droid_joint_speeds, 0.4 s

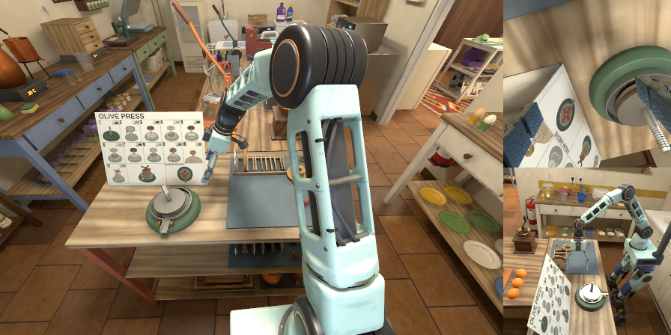R joints -4 35 14 92 20 49 96, 548 243 134, 1 40 -92, -100 6 2, 110. Torso joints 396. Base. Camera 2 128 656, 72 -6 -70, -9 -100 0

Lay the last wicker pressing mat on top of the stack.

[-0.34, 0.34, -0.43, -0.86, -0.63, 0.65, 0.40, 0.20, 0.000, 0.000, 0.000, 0.000]
